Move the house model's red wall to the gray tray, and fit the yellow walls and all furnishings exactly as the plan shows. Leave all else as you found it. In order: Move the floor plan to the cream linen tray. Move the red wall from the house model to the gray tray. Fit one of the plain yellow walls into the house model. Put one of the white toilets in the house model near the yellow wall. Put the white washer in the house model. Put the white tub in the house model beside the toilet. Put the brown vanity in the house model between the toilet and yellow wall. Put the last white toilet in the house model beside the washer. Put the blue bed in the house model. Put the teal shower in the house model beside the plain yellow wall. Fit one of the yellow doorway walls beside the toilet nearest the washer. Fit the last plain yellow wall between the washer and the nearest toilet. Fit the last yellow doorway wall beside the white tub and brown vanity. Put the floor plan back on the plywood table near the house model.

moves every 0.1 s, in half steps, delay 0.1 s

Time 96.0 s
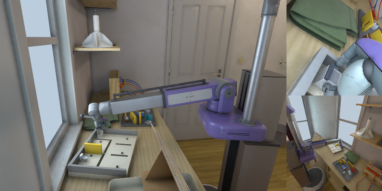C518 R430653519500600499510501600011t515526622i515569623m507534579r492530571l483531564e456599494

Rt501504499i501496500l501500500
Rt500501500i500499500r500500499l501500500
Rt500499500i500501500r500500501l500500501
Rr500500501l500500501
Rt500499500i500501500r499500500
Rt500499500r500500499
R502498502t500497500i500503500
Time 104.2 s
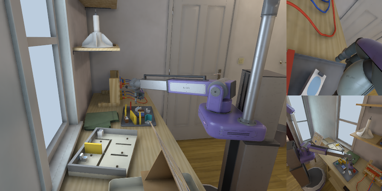C518 R491647651500600500542500591050t514501622i515594621m507536587r492532578l482533570e502595608

R502572500
R502558500500500502500
R502542500
R502520500
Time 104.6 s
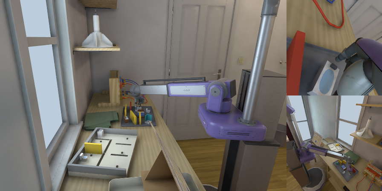C518 R491661651500600500542500591050t514501622i515594621m507536587r492532578l482533570e502606609

hold
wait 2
Rt500504500i500497501
Rt500505500i500495501
hold
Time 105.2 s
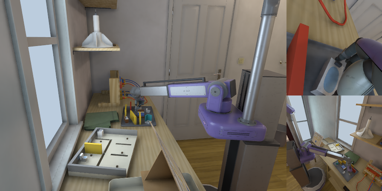C518 R491663651500600500542500591046t514503622i515592622m507536587r492532578l482533570e502607609

Rt501503500i500495501
Rt501502500i500495501
Ri500499500
Ri500497501m500500499
Rt499503500m500498496r500499496l501499498
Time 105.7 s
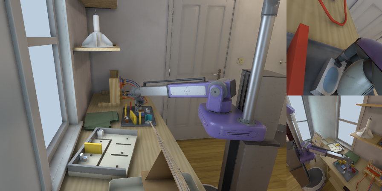C518 R491663651500600500542500591043t515505622i515588622m507536586r492532578l482533570e502607609

Rt499504500i500495501l501499496
Rm500498496r500499496
Rt500505500m500499496r500499496l501500497
Rr500499496l501500498
Rm500499497r500499496l501500498
R502496500
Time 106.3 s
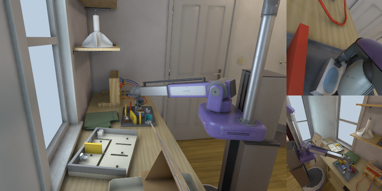C518 R491663651500600500542500591041t514505622i515587623m507534580r492530572l483531564e502607609

R502480500
R502458498
R500428498
R500408500
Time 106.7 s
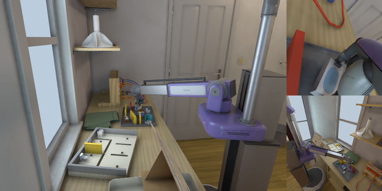C518 R491655651499600500542500591041t514505622i515587623m507533579r492530571l483531564e502600608

R502410500
R502424500
R502454500
R502482500
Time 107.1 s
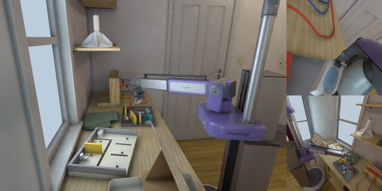C518 R491640651500600500542500591041t514505622i515587623m507533579r492530571l483531564e502587608

hold
hold
hold
R491496467502494500500
R481492434502486500500
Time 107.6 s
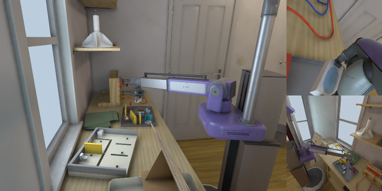C518 R491640650500600500540500591041t514505622i515587623m507533579r492530571l483531564e502587606

R473490407500482500500
R471488395500478500500
R468488390500476500500
R468488388498474500500
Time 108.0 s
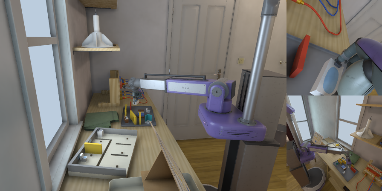C518 R485638629500600501526499597041t514505622i515587623m507533579r492530571l483531564e502585586

R468490390498474500500
R468490388498472500500
R468490388498472500500
R468490390498472500500
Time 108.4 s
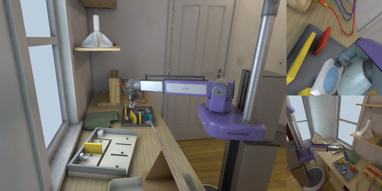C518 R478636606500600500507500600041t514505622i515587623m507533579r492530571l483531564e502583566

R468490390498470500500
R468492390500468500500
R468492390500468502500
R468492390498468502500
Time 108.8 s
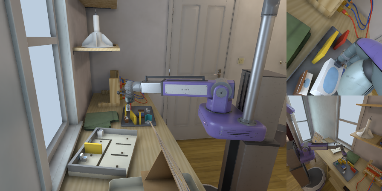C518 R470634583500600501485499599041t514505622i515587623m507533579r492530571l483531564e502582547

R468494392498468500500
R468494390498468500500
R468496390498468500500
R468496388498466500500
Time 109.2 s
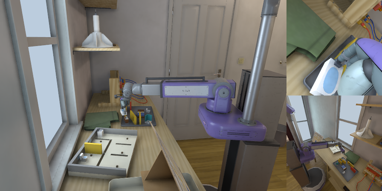C518 R463634557500600501460500592041t514505622i515587623m507533579r492530571l483531564e502581530

R466496388498466500500
R468496390498466500500
R468496390498466500500
R468498392498468500500
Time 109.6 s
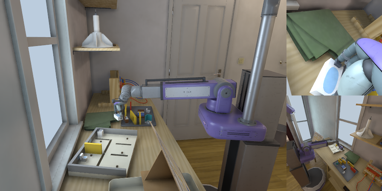C518 R457633536500600501441500581041t514505622i515587623m507533579r492530571l483531564e501581514

R466498392498468500500
R466500390498468500500
R468500390498468500500
R468500392498468500500
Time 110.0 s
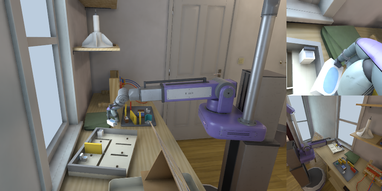C518 R450634513501600501425500566041t514505622i515587623m507533579r492530571l483531564e498581499

R466500390498468500500
R466502390498468500500
R466502392498470502500
R468504392498470500500
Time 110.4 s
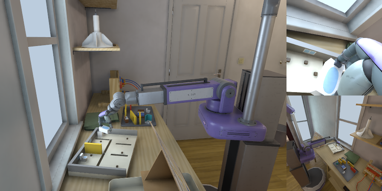C518 R442634487500600501411500545041t514505622i515587623m507533579r492530571l483531564e494582485

R468504392498472500500
R468504392498472500500
R466504392498474500500
R466504392498474500500
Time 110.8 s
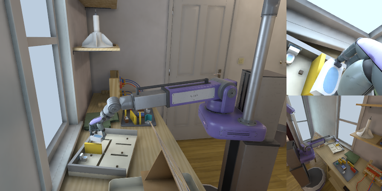C518 R435636464501600501404501527041t514505622i515587623m507533579r492530571l483531564e487583469

R469504396498476500500
R470502402498478500500
R474502417498482500500
R482500438498488502500
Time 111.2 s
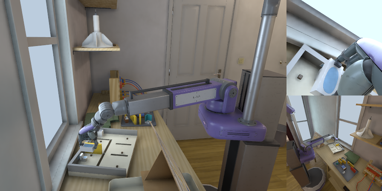C518 R429637446501600501401501514041t514505622i515587623m507533579r492530571l483531564e481584455

R490500465498494502500
hold
hold
R503496504t501505500i500497500m500500499
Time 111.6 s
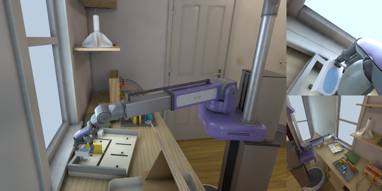C518 R428637442500600500401500511041t514505622i515587623m507533579r492530571l483531564e479585452

hold
hold
hold
R503496506
hold
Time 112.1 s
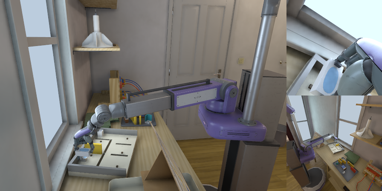C518 R428637442500600500401500511041t515505622i515587623m507533578r492530571l483531564e479584452

hold
hold
R500522502500498498500
R500548500
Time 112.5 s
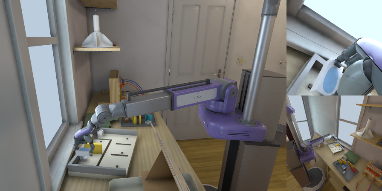C518 R428638442501600500401501510041t515505622i515587623m507533578r492530571l483531564e479586452

R500564500
R500562500
R502552502
R502536502
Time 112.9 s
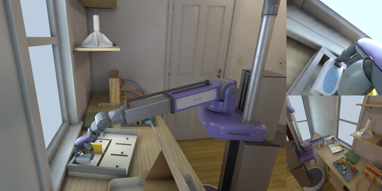C518 R428650442501600500401501510041t515505622i515587623m507533578r492530571l483531564e478597452

R503516504
R500502502
hold
hold
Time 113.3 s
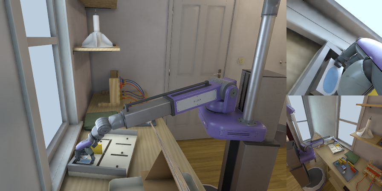C518 R428654442501600500401501510041t515505622i515587623m507533578r492530571l483531564e478599452

hold
R502498502
R502500502500498502500
R502504502
R502504502
R502504502
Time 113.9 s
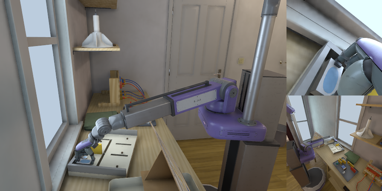C518 R428655442500600500400500509041t515505622i515587623m507533578r492530571l483531564e479600452

R502504502
R502504502
R502504502
R502504502
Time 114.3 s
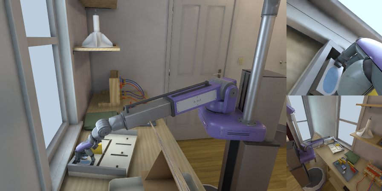C518 R428656442500600500400500509041t515505622i515587623m507533578r492530571l483531564e479601452

Rt499504500
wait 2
Rt500502500i500499500
Rt501500500i501500500r500500499
Rt500499500i500501500r500500499
Rr499500500
Rt500499500i500501500r499500500
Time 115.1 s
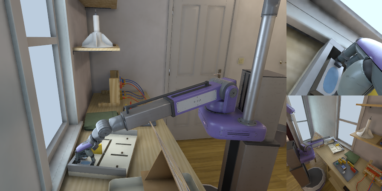C518 R428657442500600500400500509044t515502622i515589622m507533578r492530571l483531564e479601452

Rt500498500i500501500r500500499
Rt500497500i500503499r501500500
hold
Rt500499500i500504499m500501504r500500503l500500502
Rt500501500m500502506r499501503l500500504
Ri500501500m500502507l499501506
Rr499501503l500500504
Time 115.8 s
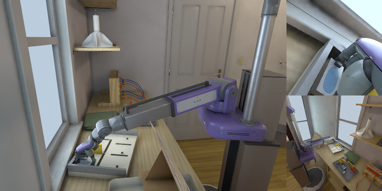C518 R428657442500600500400500509048t515501622i515592622m507535583r492531574l482531567e479602452

Rl500501502
R502498502r500500502l500501502
Rl500501501
R504498501
Rm500501501l501500501
hold
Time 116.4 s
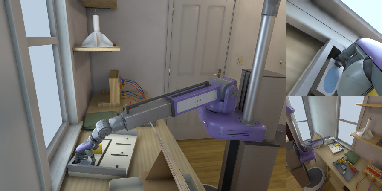C518 R428657442500600500400500509048t515502622i515592622m507535585r492531577l482532570e479602452

hold
hold
R502480502
R502460502
R502442502
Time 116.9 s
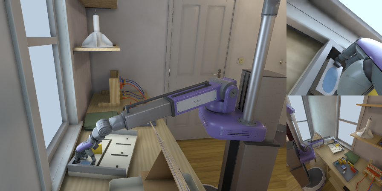C518 R428654442500600500400500509048t515502622i515592622m507536586r492531578l482532570e479599452

R502432502
R502432502
R502444502
R502466502
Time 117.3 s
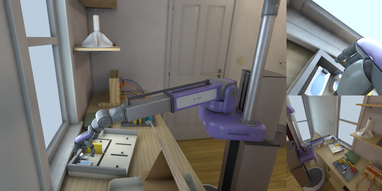C518 R428641442500600500400500509048t515502622i515592622m507536586r492531578l482532570e480588453

hold
hold
hold
hold
R509496531502492500500t500502500i500498500
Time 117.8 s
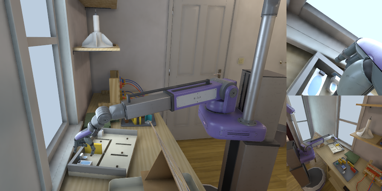C518 R428640442500600500400500509048t515502622i515592622m507536586r492531578l482532570e480587453

R518492562502482500500t500505500i500495501
R527490591504474499500i500496501
R531490600504468501500t500504500i500499500
R531490604504464501500i500499500
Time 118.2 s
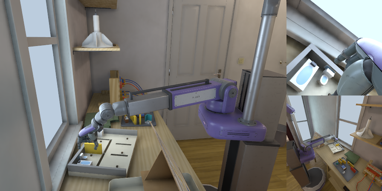C518 R432639455500600502400501495042t515506622i515588622m507536586r492531578l482532570e484585469

R531490602504464501500t500506500i500494501m500499499r500500498l500500499
R531490602504464501500t501500500i500499500m499500500r499500500l500500501
R530492596504462501500t501500500
R528494595506462501500t500498500
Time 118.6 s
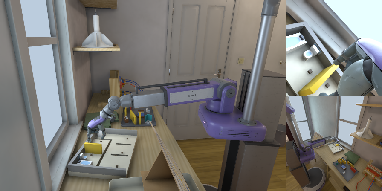C518 R438637476498600505405500470037t515509622i515586623m506536586r491531577l482532570e490584492

R527494593506462501500m500500501
R527496589504462501500
R527496589504462501500
R526498587505462503500
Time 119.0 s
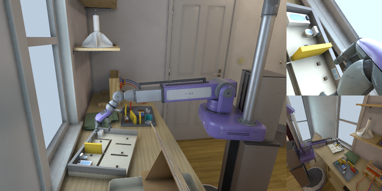C518 R443636495495600507416500445039t515508622i515587622m506536587r491531578l482532571e492583511

R526498585505462503500
R526500585505464503500
R526500585505464503500
R526500585502462502500
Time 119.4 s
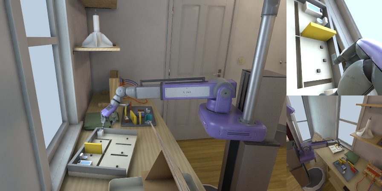C518 R448636512490599509434500425039t515508622i515587622m506536587r491531578l482532571e494584530

R526500585502462502500
R526502585503464504500
R526504587503464504500
R526504587503462504500
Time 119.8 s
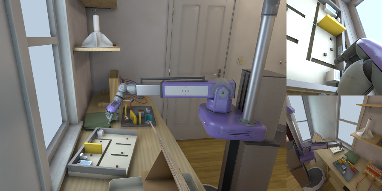C518 R453637530485599507456499410039t515508622i515587622m506536587r491531578l482532571e493584548

R526504587503462504500
R527506589503464504500
R527508593503464504500
R528510595503462504500
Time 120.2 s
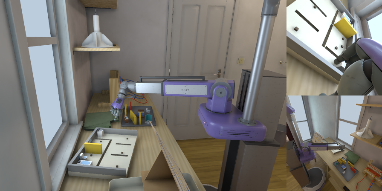C518 R458638548480598503481500402039t515508622i515587622m506536587r491531578l482532571e492586566

R528510597501462504500
R528510599501464504500
R529510603501464504500
R529512601500466502500
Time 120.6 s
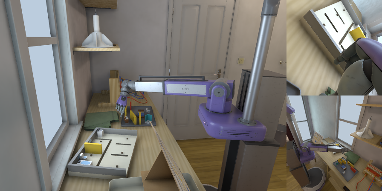C518 R465641571476597497511499401039t515508622i515587622m506536587r491531578l482532571e491588586

R528512595502468502500
R523508581502474502500
R518506564500482502500
R510504535500490500500
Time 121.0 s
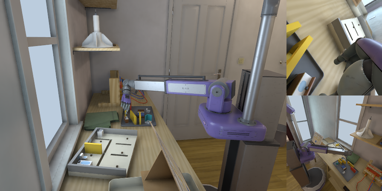C518 R469643586475597492528500404039t515508622i515587622m506536587r491531578l482532571e490591602

R506500511
R502498500502500500500
hold
hold
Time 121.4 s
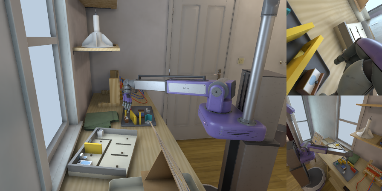C518 R470643589475597492531500405039t515508622i515587622m506536587r491531578l482532571e490591604

hold
hold
R499498496
hold
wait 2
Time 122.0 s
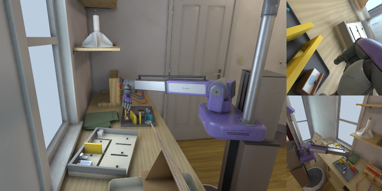C518 R469643589475597492531500405039t515508622i515587622m506536587r491531578l482532571e490591603

R502524500
R502550500
R502564500
R502560500
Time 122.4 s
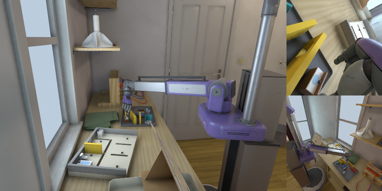C518 R469652589475597492531500405039t515508622i515587622m506536587r491531578l482532571e490598603

R504550499
R504536499
R502520500
hold
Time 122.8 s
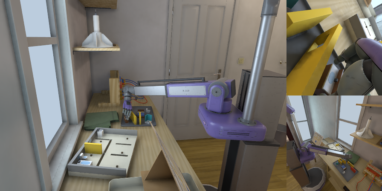C518 R470660589475597492531500405039t515508622i515587622m506536587r491531578l482532571e490606603

hold
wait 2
Rt500501500i500497500
Rt500505500i500494501
Ri500495500
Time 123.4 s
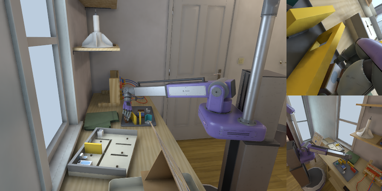C518 R470660589475597492531500405035t515510622i515584623m506536587r491531578l482532571e490605603

Rt500503500i500494500
R502498500
Rt500501500
Rt500499500i500499500
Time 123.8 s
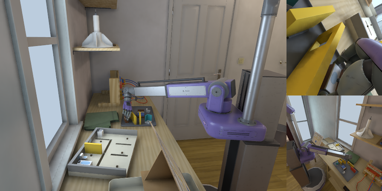C518 R470660589475597492531500405032t515511622i515580623m506536587r491531578l482532571e490605603

Rt500503499i500497500m500499497r500499497l501500498
Rm500498496r501499496l502500497
Rt500505500i500494500m500498496l502499496
Rm500498496r500499496l501500497
Ri500494500m500499496r500499496l501500497
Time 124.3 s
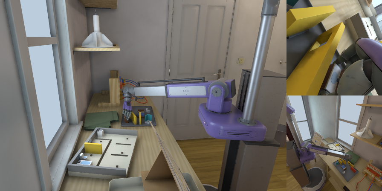C518 R470660589475597492531500405030t515512622i515579623m506534583r492530575l483531567e490605603

hold
Rt501505499m500500497r500500497
R502488500
R502470500
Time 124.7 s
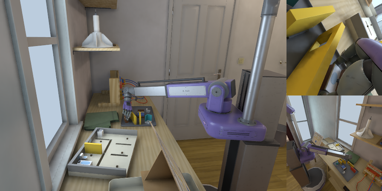C518 R470659589475597492531500405029t515513622i515579623m506534579r492530572l483531564e490605603

R502444500
R502418500
R502408500
R502414500
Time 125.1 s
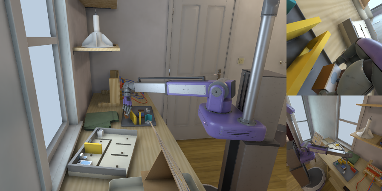C518 R470645589475597492531500405029t516513622i515579623m506534579r492530572l483531564e490592603

R500438498
R500470500t499503500r500500498l501500500
hold
hold
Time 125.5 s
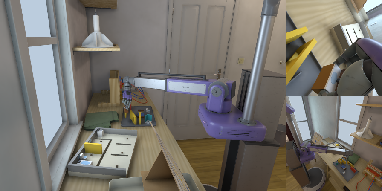C518 R470637589475597492531500405029t515512622i515578623m506534579r492530571l483531564e490585603

hold
R493494467500510500500
R481488434500522500500
R475484411502530500500
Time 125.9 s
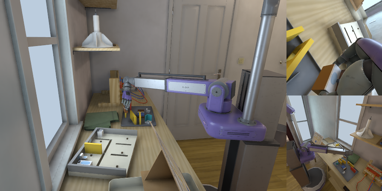C518 R468636583475597494524500403029t515512622i515578623m506534578r492530571l483531564e491585597

R472484405500536500500
R472486405500540502500
R473486407500540502500
R473486411500540502500
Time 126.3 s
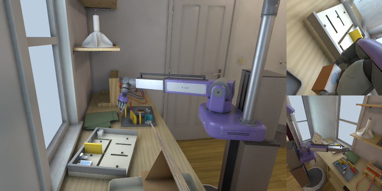C518 R461633561475597503494501400029t515512622i515578623m506534578r492530571l483531564e493582578

R474488415498540502500
R477490419498540502500
R477490419500540502500
R477492421500538502500
